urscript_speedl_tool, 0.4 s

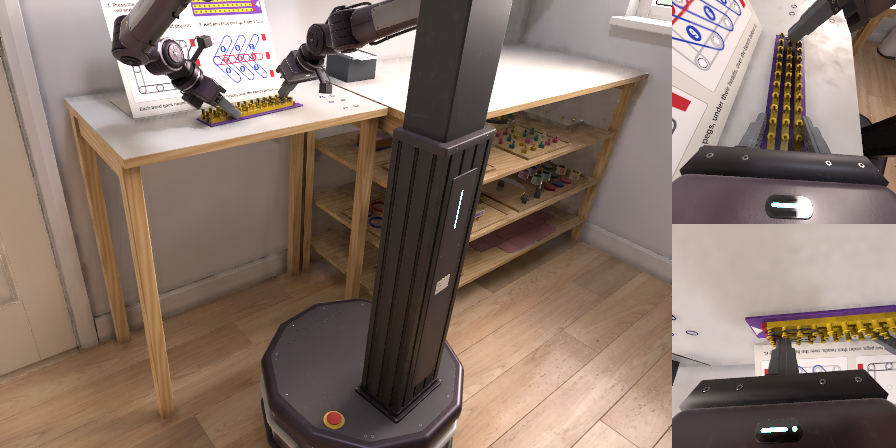R -110 376 1292, -48 74 47, -70 0 -71, 0. L -234 396 1182, 52 68 52, 71 0 -71, 50. Base. Camera 1216, 3 51 86, 100 -7 0

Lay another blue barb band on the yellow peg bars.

speedl(in_tool([-0.013, -0.017, -0.014, 0.00, 0.00, 0.00]), a=5) # right
rq_move(255) # right
speedl(in_tool([0.000, 0.000, 0.000, 0.00, 0.00, 0.00]), a=5) # left
rq_move(139) # left
set_base([0.000, 0.000, 0.000])
